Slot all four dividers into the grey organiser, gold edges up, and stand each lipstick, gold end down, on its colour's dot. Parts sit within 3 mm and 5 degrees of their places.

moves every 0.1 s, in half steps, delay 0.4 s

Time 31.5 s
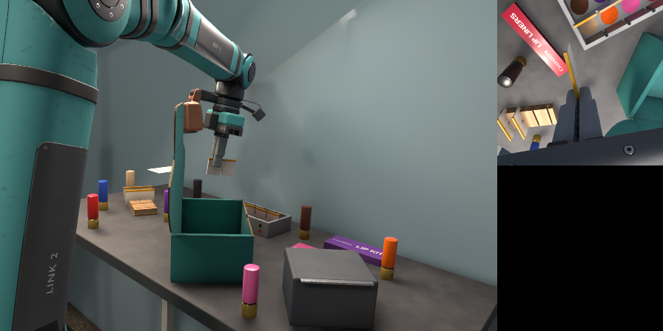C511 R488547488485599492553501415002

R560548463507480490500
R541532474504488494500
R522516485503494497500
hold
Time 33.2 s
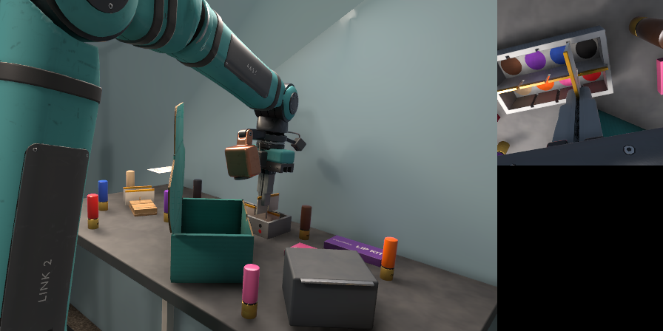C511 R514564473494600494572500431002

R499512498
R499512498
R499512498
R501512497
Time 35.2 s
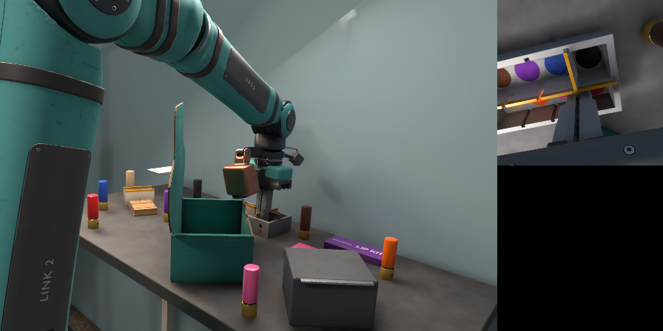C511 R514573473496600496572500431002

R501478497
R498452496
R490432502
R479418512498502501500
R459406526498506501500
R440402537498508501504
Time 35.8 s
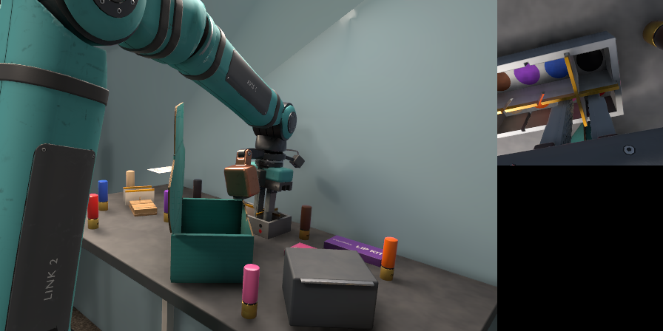C511 R515574473495600494572500431018

R421406548501510502500
R409412556501512502500
R399424558501514502500
R393436559500514500500
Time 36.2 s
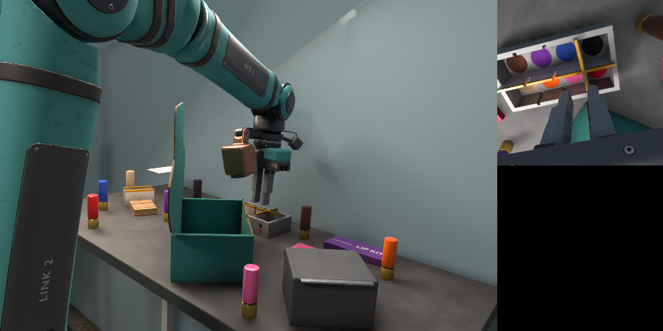C511 R512562475494600494571500430018

R385454556500516500500
R378470555500516500500
R373486550502516499500
R371498545502516499500
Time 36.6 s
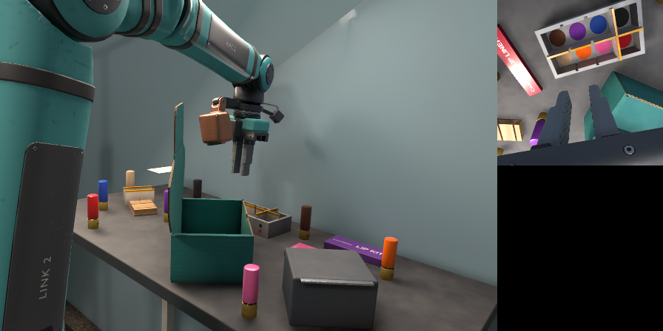C511 R498547483493600494567500426022

R371512540502516499500
R372524537504516498500
R375540536504516498500
R379554534504514498500
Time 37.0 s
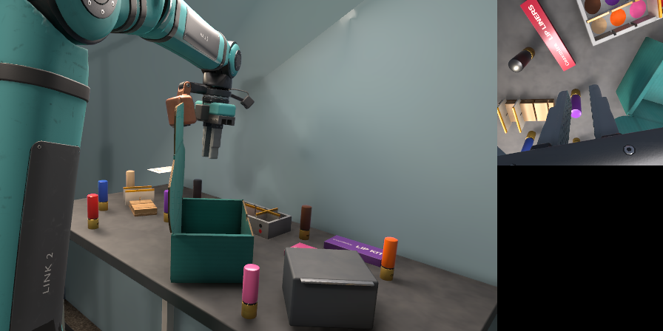C511 R479542492494600494560499420022

R385566533502514499500
R392574533502512499500
R405572529503512501500
R419564524503510501500
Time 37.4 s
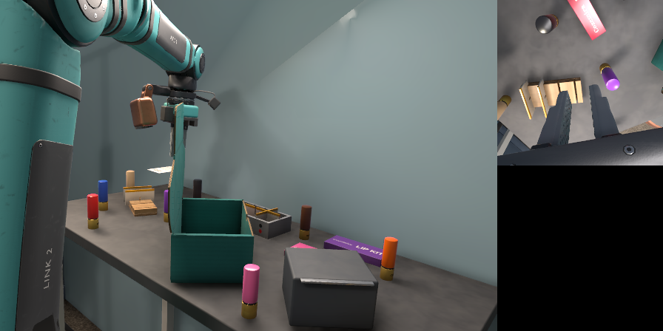C511 R458545499495600496552499415022

R441548516
R459532510500504500500
R478516506
hold
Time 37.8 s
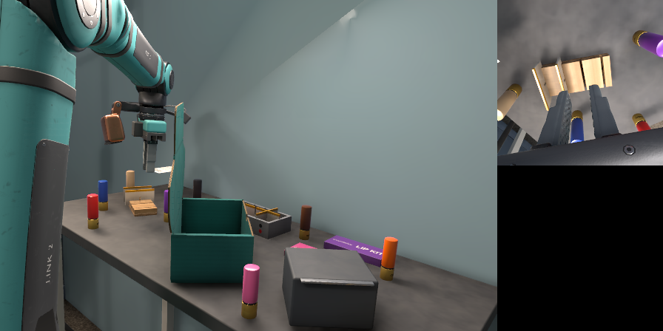C511 R440556504496600497546500411022

hold
hold
R501512497
R501528497
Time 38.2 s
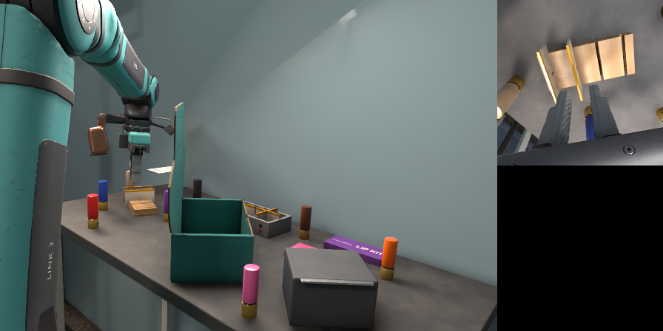C511 R431563507495600498543500410022

R501544497
R501550497
R501542497
R499530498
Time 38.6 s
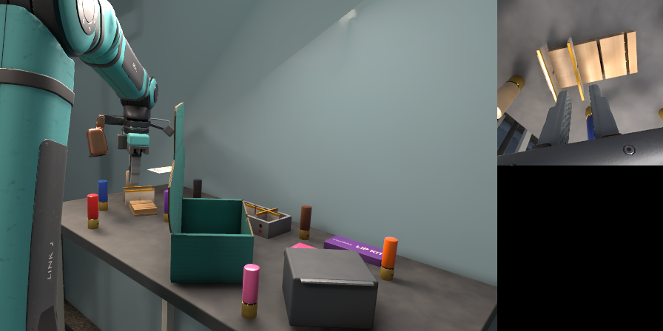C511 R431564507495600498543500410022

R499516498
hold
hold
R501498497500500500478
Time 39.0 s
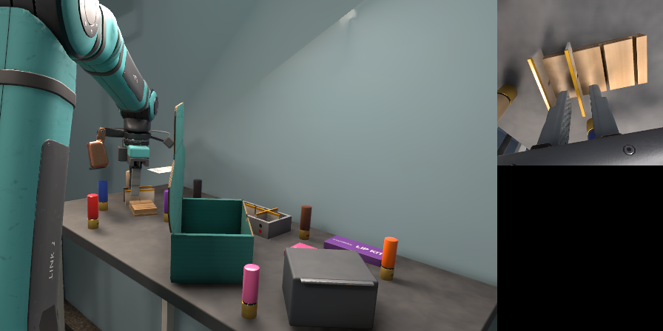C511 R431572507495600498543500410022

hold
hold
hold
hold
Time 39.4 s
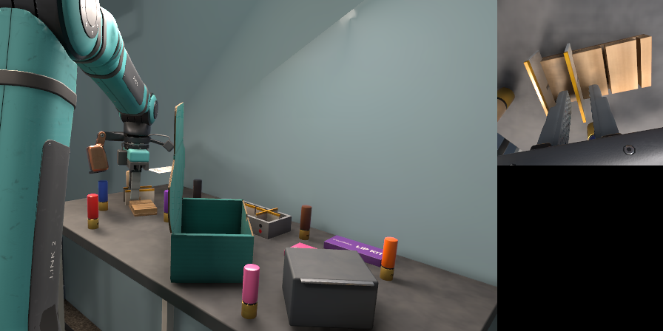C511 R431574507495600498543500410020

hold
R499480498
R501460497
R509438496
R523426492501498502500
R551426485501494502500
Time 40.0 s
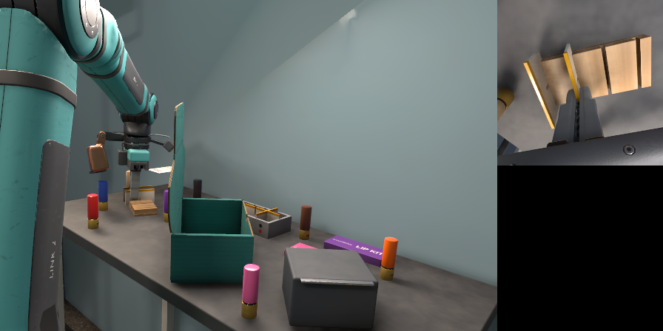C511 R431574507495600497543500410002

R578430479499488503500
R604440472499484503500
R619450467497482503500
R628456463499482503500
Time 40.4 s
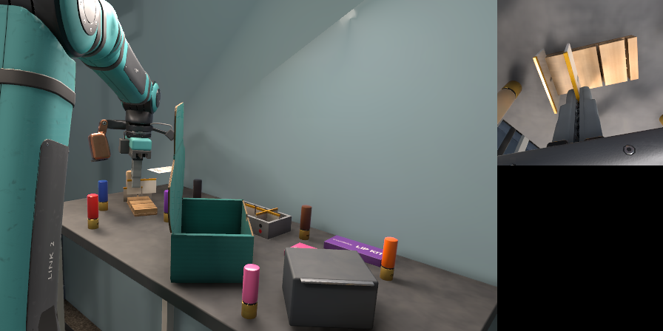C511 R433565507495600498543500410002

R631458459499484503500
R631454459498486501500
R629452460498490501500
R630456457498490501500
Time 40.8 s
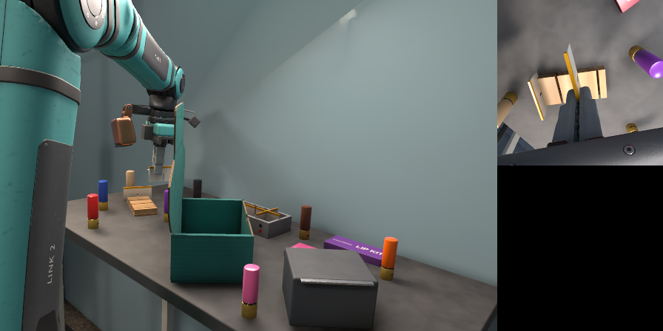C511 R450556503493600496551500414002

R630466453498490501500
R629484445499488498500
R626504439501484497500
R616532437502482495500
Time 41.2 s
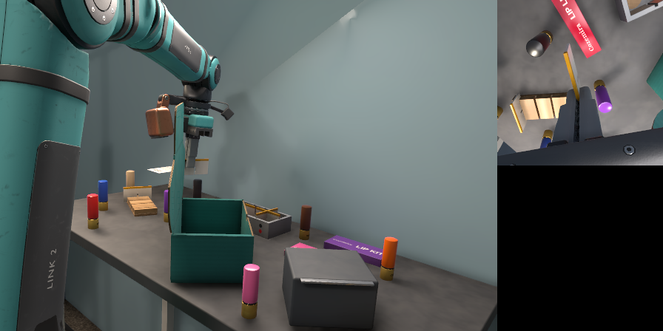C511 R471549497492600495557501418002

R606554438502480495500
R585570445502482495500
R565574454504484494500
R545564468
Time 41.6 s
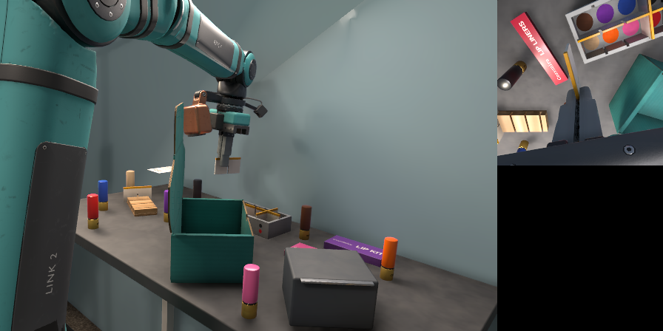C511 R492547489492600495563501423002

R526546479503492497500
R515526489
hold
R501502497
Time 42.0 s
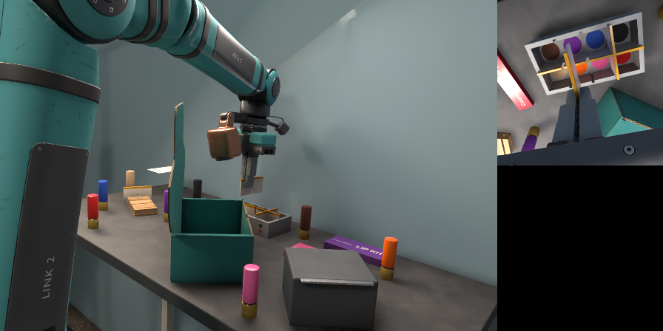C511 R506558481495600496571501429002

hold
hold
hold
hold
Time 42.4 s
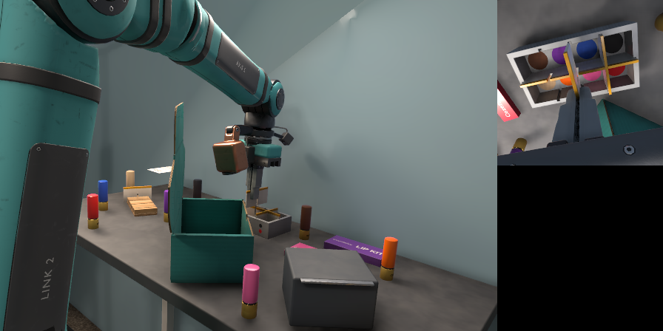C511 R508562479496600496573500431002

R501500497
R501502497
R501506497
R499508498
R499510498
R499512498
R498512496
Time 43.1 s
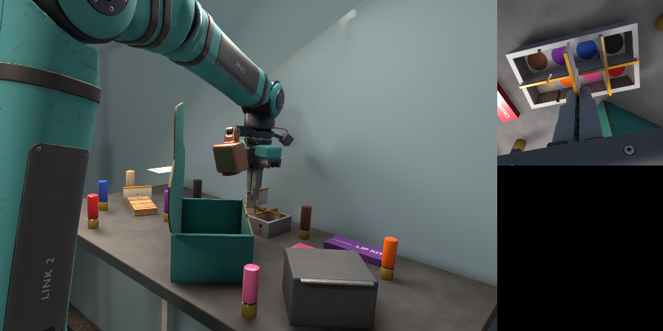C511 R508563479496600496573500431002

R498512496
R499512498
R501512497
R501512497
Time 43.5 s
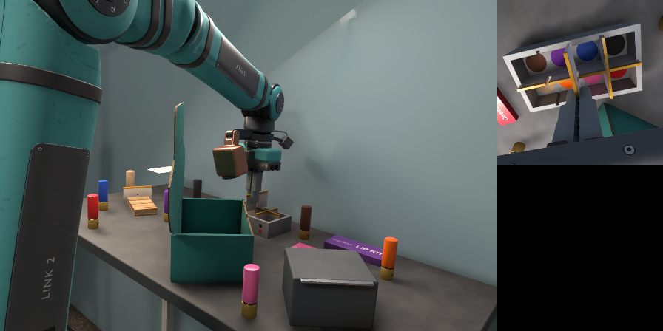C511 R508565479496600496573500431002

R501516497
R500520500
R499514498
R499510498
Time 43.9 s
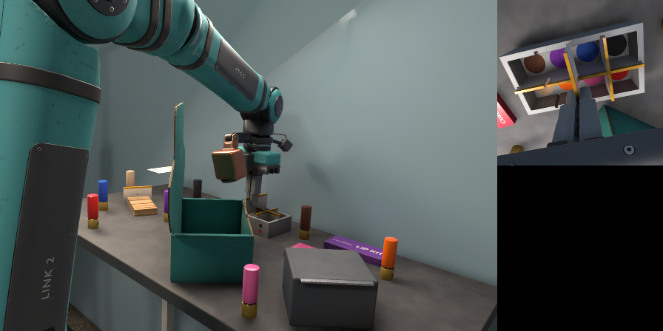C511 R508566479497600497573500431002

R499510498
R499512498
R499512498
R499512498
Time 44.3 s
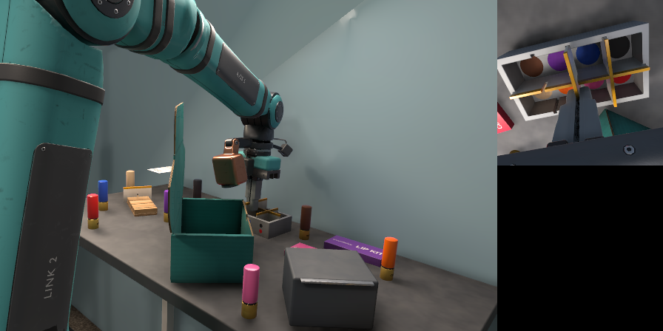C511 R508570479496600496573500431002

R499512498
R499512498
R501512497
R501512497
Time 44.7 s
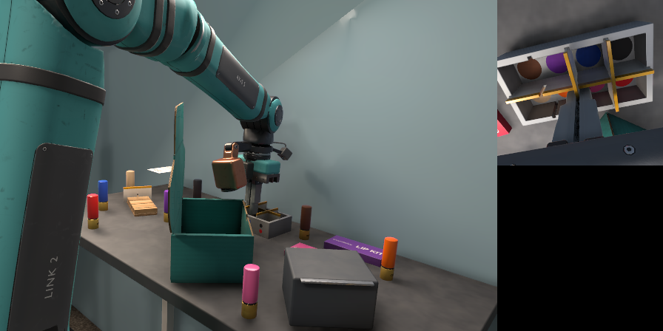C511 R508572479496600496573500431002

R501514497
hold
hold
hold
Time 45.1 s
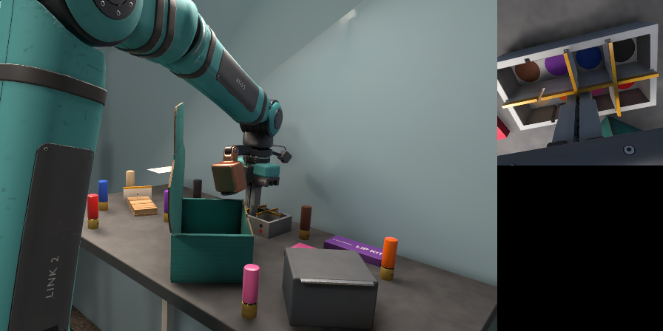C511 R508573479496600496573500431002

R499508498500500500516
R499498498
R499476498
R497446497
R492418502
R481396511500502500500
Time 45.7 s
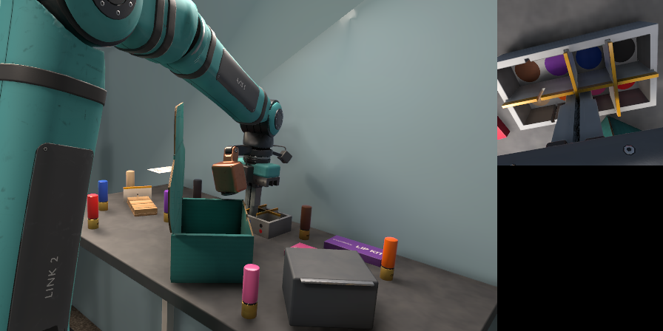C511 R508574479496600496573501431012

R461384525498506501500
R440386537497510503504
R416402548497514503500
R399422553497516503500
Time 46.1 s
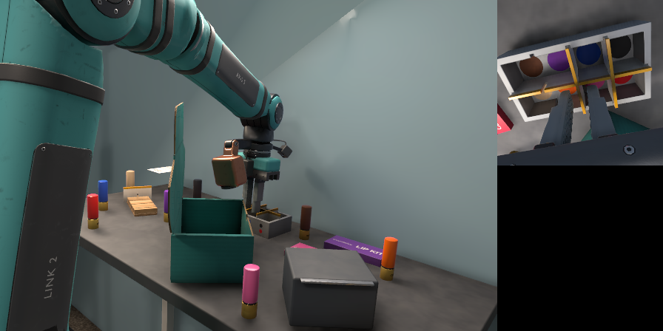C511 R508568479496600496573501431018

R382450555498518501500
R373476554500518500500
R368500553502516499500
R367514551502516499500
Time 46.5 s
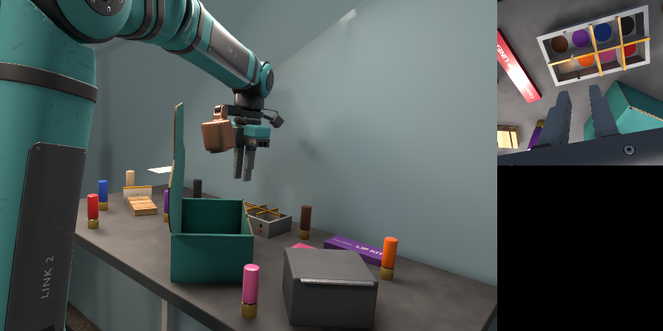C511 R500551484495600495569500428022

R367524551502516499500
R367530551502516499500
R368536553503516501500
R370542552503516501500
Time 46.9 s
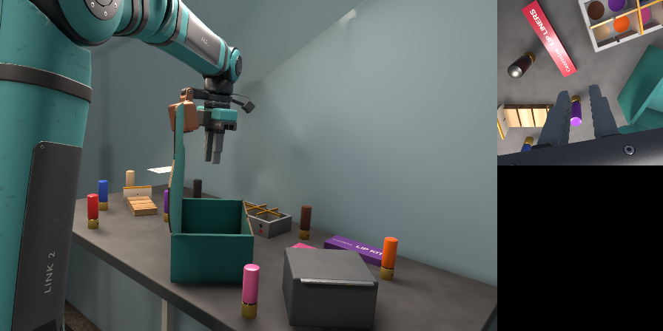C511 R480545493495600495562500421022

R371548551503516501500
R375554549502516499500
R387556546500514500500
R403550538500512500500
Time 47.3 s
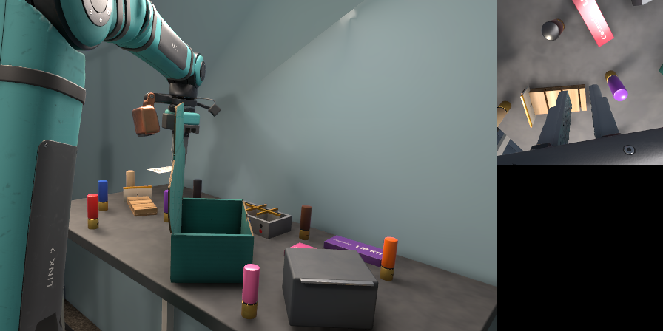C511 R458549502495600496554499416022

R427538527501510502500
R449526519
R471512509
hold
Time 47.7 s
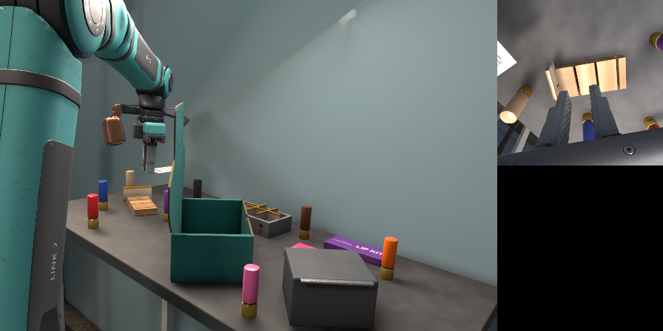C511 R438558510496600497547500412022

hold
hold
hold
R502512499
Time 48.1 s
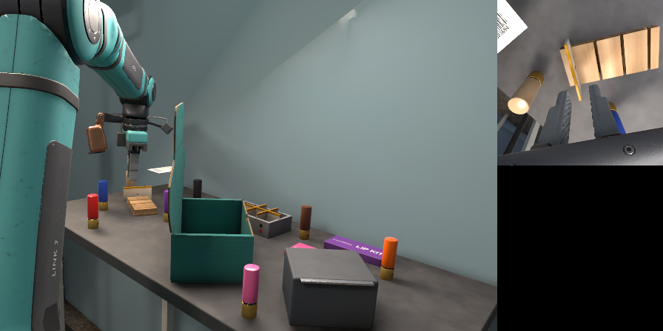C511 R428563514495600497543500410022

R502528499
R502544499
R501548497
R501540497
R501528497
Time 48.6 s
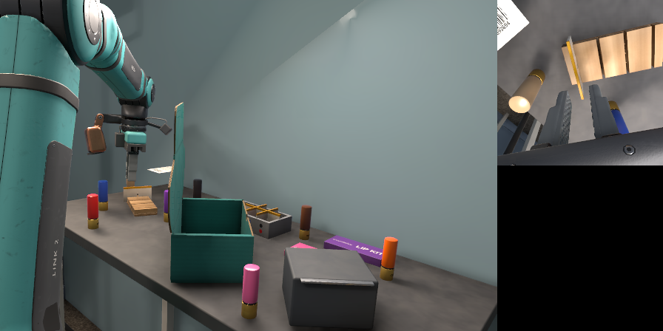C511 R427564514495600498543500410022

hold
hold
hold
R499498498502500499478
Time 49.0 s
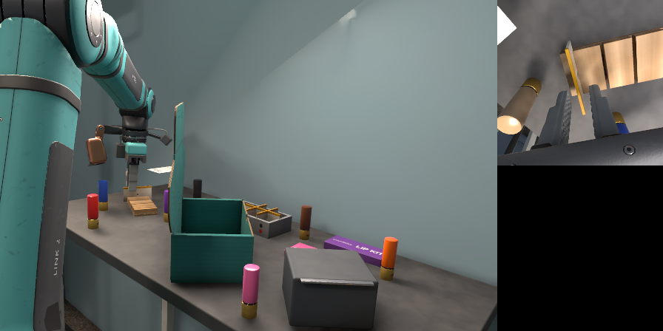C511 R427572515495600497543500410022

hold
hold
R501496497500500500500
hold
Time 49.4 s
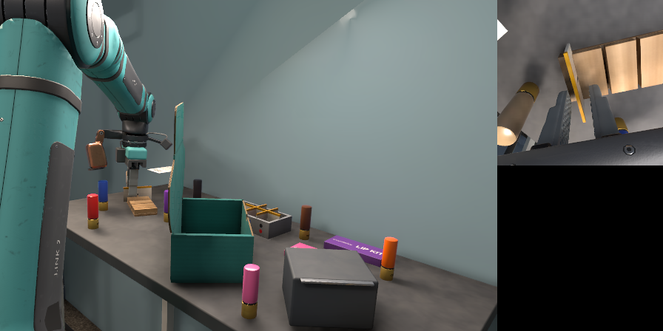C511 R427574515495600498543500410022

hold
R499480498
R501460497
R510438493
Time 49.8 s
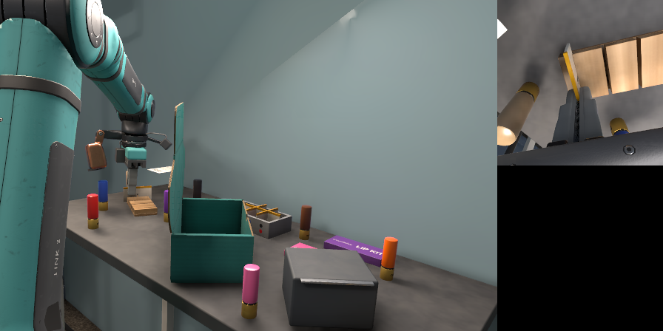C511 R427574515495600498543500410002

R525426486500498500500
R553426476500494500500
R581430465499490503500
R605442456499488503500
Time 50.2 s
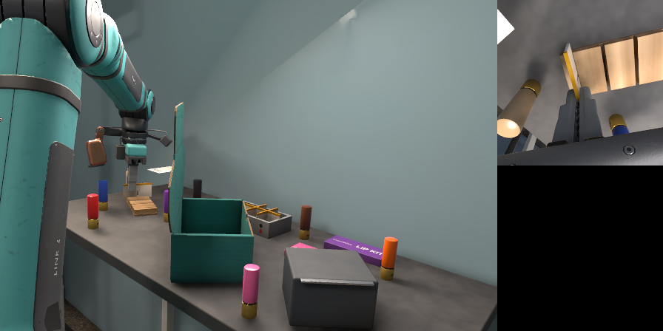C511 R427571515495600498543500410002

R619448452499486503500
R626454448498486501500
R628456447498486501500
R630456446498486501500
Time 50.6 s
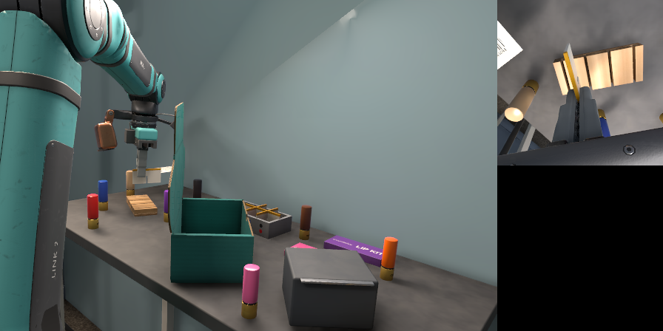C511 R436559511494600498546501411002

R630456446498484501500
R632460447498484501500
R632466447498484501500
R630480446498484501500
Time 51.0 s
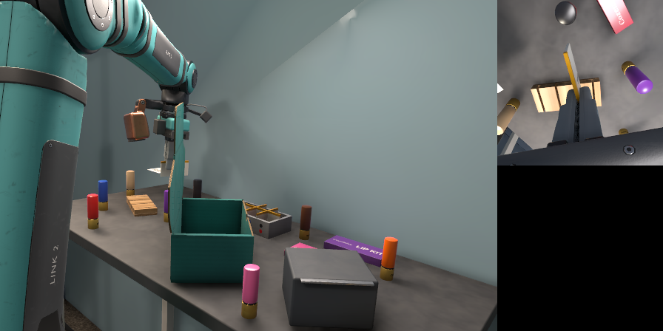C511 R457552504493600497553501415002

R623498447500482500500
R610524451501482497500
R593548457502482495500
R571570463502484495500
